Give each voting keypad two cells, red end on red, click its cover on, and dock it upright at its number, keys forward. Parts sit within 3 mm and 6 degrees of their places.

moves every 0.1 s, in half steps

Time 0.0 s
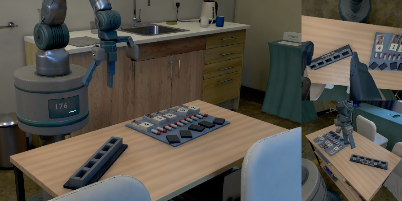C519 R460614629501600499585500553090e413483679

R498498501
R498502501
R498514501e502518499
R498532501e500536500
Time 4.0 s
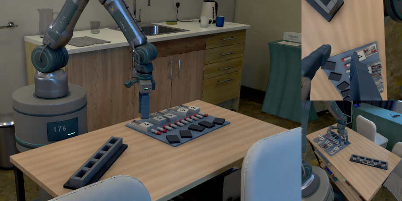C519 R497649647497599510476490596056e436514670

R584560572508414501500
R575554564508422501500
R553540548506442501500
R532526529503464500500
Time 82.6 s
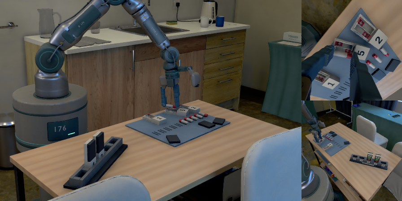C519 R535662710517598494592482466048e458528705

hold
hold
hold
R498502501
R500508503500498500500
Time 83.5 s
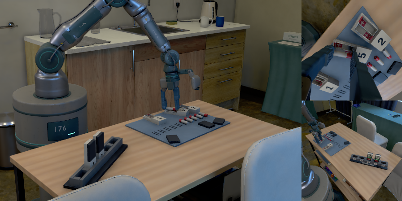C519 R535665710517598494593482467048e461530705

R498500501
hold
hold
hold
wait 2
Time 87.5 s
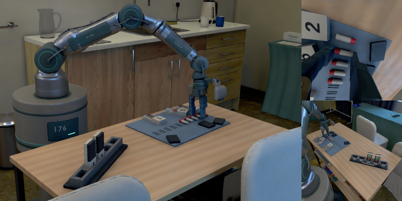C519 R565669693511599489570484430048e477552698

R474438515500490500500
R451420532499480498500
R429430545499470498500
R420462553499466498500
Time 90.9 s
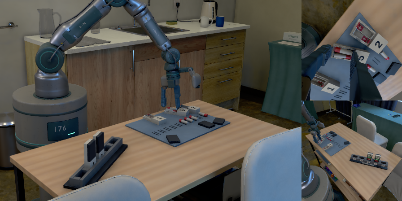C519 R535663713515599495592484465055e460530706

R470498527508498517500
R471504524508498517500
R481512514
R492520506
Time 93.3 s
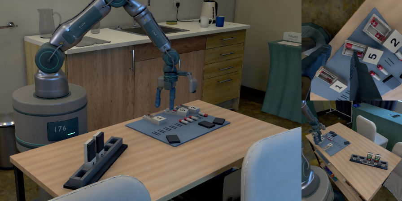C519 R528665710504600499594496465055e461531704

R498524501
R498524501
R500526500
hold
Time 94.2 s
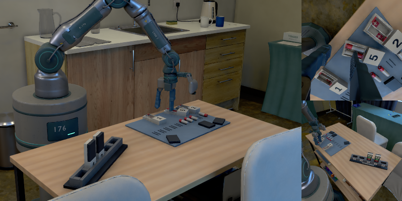C519 R527667711504600499594496465055e461531704

R511474492499490498500
R523472480500480497500
R550476463500460497500
R573480448499442498500
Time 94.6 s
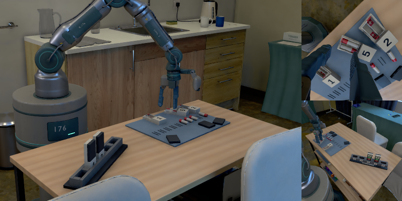C519 R531663708505600499597495475055e462531701

R587486440499432498500
R587494440500432497500
R586500438501432494500
R586504438501432494500
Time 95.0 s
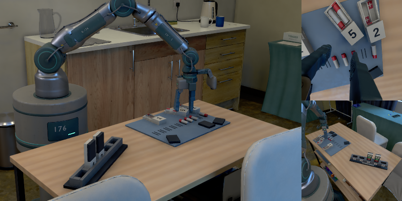C519 R549661695506600502597494523055e470541694

R584510442501434494500
R579516446502438496500
R559514459502452496500
R535508474500470497500
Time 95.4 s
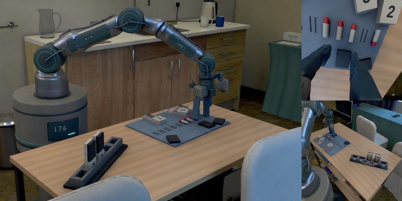C519 R568664682506600506575491566055e479556686

R514502489500486497500
R503502498
hold
R497498502499500498500
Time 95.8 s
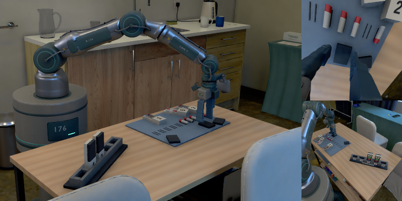C519 R570665681507600507570490570055e480559685

hold
hold
R497508500
R497518500
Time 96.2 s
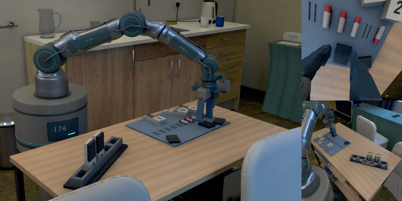C519 R570666681507600506570490571055e480559686

R496524501
R496520501
R496512501
R497504500
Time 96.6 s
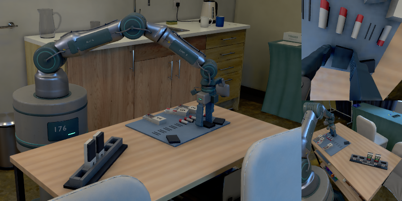C519 R570670681507600506570491571055e481561686

hold
R498498501500500500485
hold
hold
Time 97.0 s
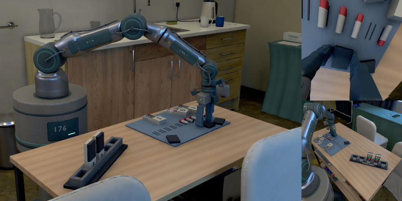C519 R570671681507600506570491571052e481562686

hold
hold
hold
R497496500500500500493
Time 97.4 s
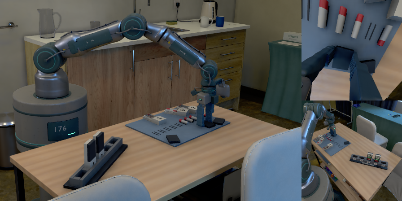C519 R570671681507600506570491571045e481562686

R497496500500500500504
hold
hold
hold
hold
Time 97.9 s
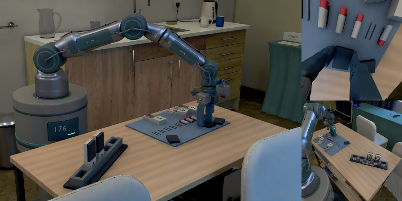C519 R570671681507600506570491571045e481562685

R486474511500496500500
R470452527500492500500
R446436551499484498500
R423444570500478500500
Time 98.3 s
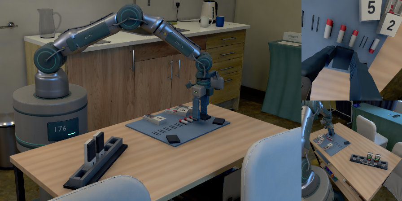C519 R562662688507600506564490576045e476552688

R412464583500474500500
R411486584501474502500
R412500583500474503500
R413504580501474502500
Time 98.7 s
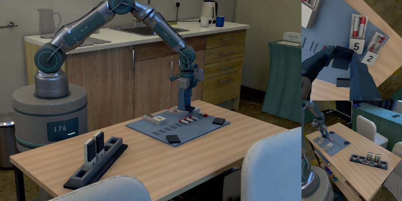C519 R545660705506600507549491587045e467537697

R413508580501474502500
R419512575501476502500
R439510558501482502500
R461508534501490502500
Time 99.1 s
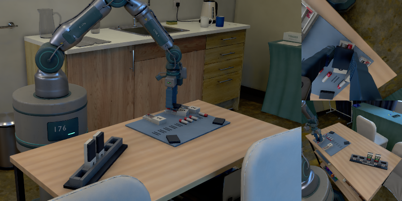C519 R530662719504600508535491593045e461530704

R481504514
R494504505500498500500
R497504502
R498502501500500500500
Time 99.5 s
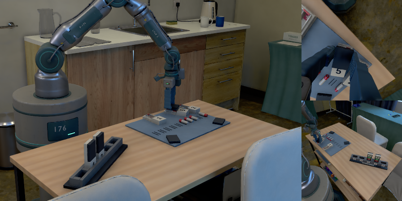C519 R529664720504600508534491594045e461530705

hold
hold
hold
R496502501
R494508502500502503500
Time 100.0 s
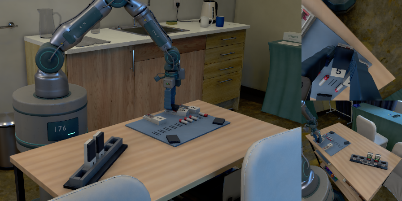C519 R529664720504600509534491594045e461531705

R496512501
R500512500501500502500
R500514500
R497514500
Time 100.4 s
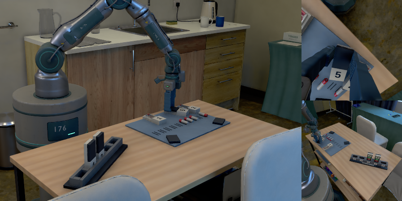C519 R529667720502600509535491593045e463533706

R497516500
R497520500
hold
hold
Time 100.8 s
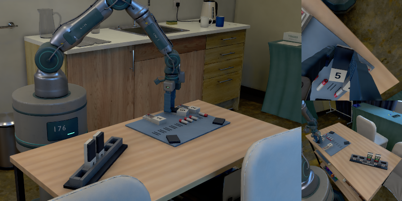C519 R529668720503600508535491593045e463534706

R497508500
R496500501501500502511
R496498501
hold
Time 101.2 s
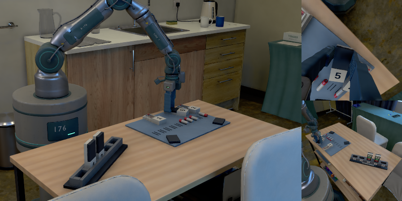C519 R529668720502600508535491593049e463533706

hold
R498496501500500497500
R502496503504500492500
R506496505506502485500
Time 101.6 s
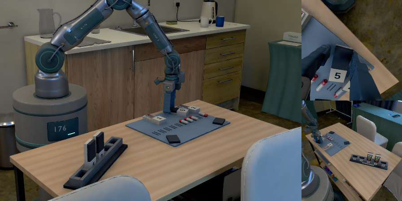C519 R529668721503600509535490593056e463533706

R512496503510506473500
R520496503509508458500
R521496494500508453500
R520494490488508454500
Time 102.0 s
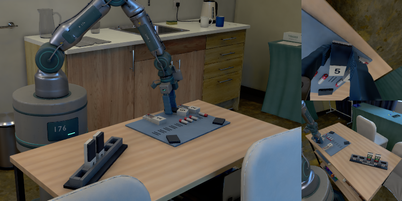C519 R533668721529595513535477591056e459529705

R520494493484508455500
R521496494481506454500
R522496489473506458500
R524498489467506460500
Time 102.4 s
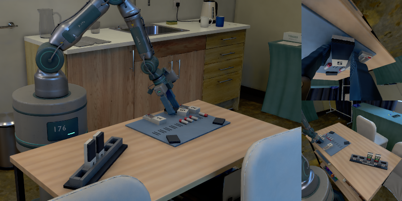C519 R537667719557582498532480592056e458529711

R519500488460506463500
R513500490456506468500
R508500491464506479500
R505498494476504488487
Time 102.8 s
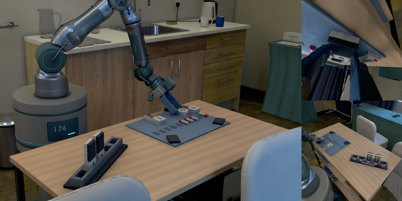C519 R541668716572564475534499594056e462537722

R502496496488502494500
R498498501
hold
hold
hold
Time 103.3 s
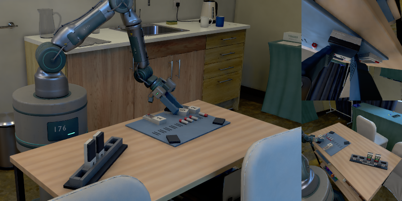C519 R541667716573561471535503594046e463538724

R498488501
R497474500
R490450487504500499500
R479432468510500503500
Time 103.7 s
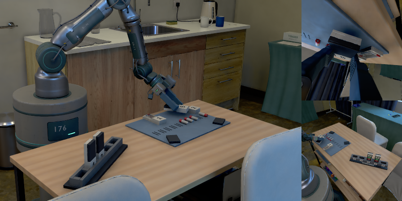C519 R540661715574562472534501594046e460534722

R463424438513498510500
R450424410512496516500
R441424394512496519500
R438424394510498517500
